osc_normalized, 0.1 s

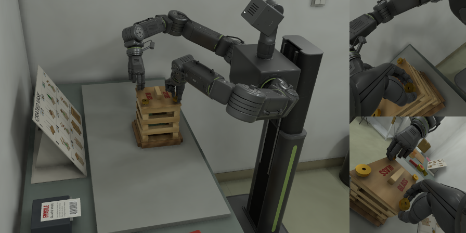R 526 -105 1061, 0 -2 -100, 3 100 -2, 32, tips 12 17 105, 20 61 106, 5 62 105, -8 34 54, -18 33 48. L 402 20 1057, 0 2 -100, -5 100 2, 20, tips 14 -22 104, 20 -54 105, 5 -55 105, -8 -33 50, -18 -33 45. Base. Camera 770 1274 1788, -24 -82 -53, -97 25 5

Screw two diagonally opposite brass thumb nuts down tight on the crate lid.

[0.003, 0.001, -0.007, 0.000, 0.007, 0.006, 0.21, 0.000, 0.000, 0.000, 0.000, 0.000, 0.000, 0.000, 0.000, 0.000, 0.000, 0.000, 0.007, -0.003, 0.000, 0.006, 0.003, 0.003, 0.001, -0.010, 0.009, -0.261, 0.88, 0.000, 0.000, 0.000, -0.001, -0.008, 0.006, 0.000, 0.000, 0.000, 0.001, -0.005, -0.010, -0.003, -0.007, -0.004, 0.000, 0.000, 0.000]
